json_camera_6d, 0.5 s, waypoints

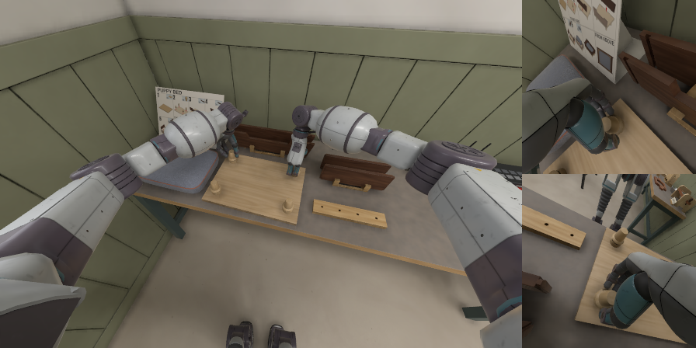R 174 -36 853, 13 41 90, -46 83 -32, 44, tips 21 26 153, 34 90 154, 9 90 154. L -155 -107 917, 26 73 64, 83 16 -53, 44, tips 21 -26 153, 34 -90 154, 9 -90 154. Base. Head 5 50. Camera 1526, 0 -64 -77
{"right": {"position": [0.174, -0.036, 0.853], "rotation": [0.880, 0.369, -0.299, -0.456, 0.832, -0.315], "gripper": 0.044, "thumb": [0.021, 0.026, 0.153], "index": [0.034, 0.090, 0.154], "middle": [0.009, 0.090, 0.154]}, "left": {"position": [-0.155, -0.107, 0.917], "rotation": [0.486, -0.668, 0.564, 0.834, 0.161, -0.528], "gripper": 0.044, "thumb": [0.021, -0.026, 0.153], "index": [0.034, -0.090, 0.154], "middle": [0.009, -0.090, 0.154]}, "base": [0.000, 0.000, 0.000], "head": [0.086, 0.872]}

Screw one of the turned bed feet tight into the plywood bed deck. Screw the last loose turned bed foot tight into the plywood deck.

{"right": {"position": [0.173, -0.038, 0.852], "rotation": [0.931, -0.278, 0.236, 0.348, 0.870, -0.349], "gripper": 0.019, "thumb": [0.022, 0.032, 0.153], "index": [0.033, 0.086, 0.154], "middle": [0.008, 0.086, 0.154]}, "left": {"position": [-0.155, -0.108, 0.915], "rotation": [-0.351, -0.714, 0.606, 0.898, -0.439, 0.003], "gripper": 0.020, "thumb": [0.022, -0.036, 0.152], "index": [0.034, -0.085, 0.154], "middle": [0.009, -0.084, 0.153]}, "base": [0.000, 0.000, 0.000], "head": [0.087, 0.872]}
